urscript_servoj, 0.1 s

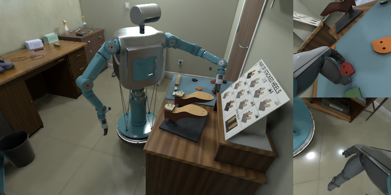R joints 31 51 -116 77 -15 -32 113, 108 -384 426, -49 -14 -86, 86 4 -50, 96, tips 15 -12 123, 21 106 124, 4 106 125. L joints 4 68 4 83 102 -60 -61, 443 506 763, 1 0 -100, -74 67 -1, 57, tips 15 -10 125, 24 -82 125, 7 -83 126. Torso joints 219. Base. Camera 1255 -525 1476, -75 37 -55, 44 90 1
servoj([0.5359, 0.8855, -2.0322, 1.3504, -0.2542, -0.5553, 1.9719]) # right
rq_move(0) # right
set_thumb([0.015, -0.012, 0.123]) # right
set_index([0.021, 0.106, 0.124]) # right
set_middle([0.004, 0.106, 0.125]) # right
servoj([0.0624, 1.1947, 0.0617, 1.4435, 1.7752, -1.0541, -1.0620]) # left
rq_move(103) # left
set_thumb([0.015, -0.010, 0.125]) # left
set_index([0.024, -0.082, 0.125]) # left
set_middle([0.007, -0.083, 0.126]) # left
set_torso([0.219])
set_base([0.000, 0.000, 0.0000])

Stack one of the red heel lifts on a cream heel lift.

servoj([0.5363, 0.8854, -2.0325, 1.3508, -0.2534, -0.5558, 1.9713]) # right
servoj([0.0659, 1.1904, 0.0571, 1.4392, 1.7722, -1.0531, -1.0659]) # left
set_thumb([0.015, -0.011, 0.125]) # left
